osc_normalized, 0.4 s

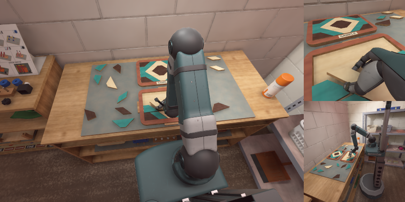R 465 9 53, 31 51 -80, 63 -74 -22, 21, tips 15 22 124, 15 72 125, 6 44 66. Base. Head -13 57. Camera 8 158 855, 53 -12 -84, -22 -98 0

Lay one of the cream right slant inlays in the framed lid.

[-0.001, 0.001, -0.067, 0.000, 0.000, 0.000, 0.87, 0.000, 0.000, 0.000, 0.000, 0.000, 0.000, 0.000, 0.000, 0.000, 0.000, 0.000, 0.000, 0.000, 0.000]
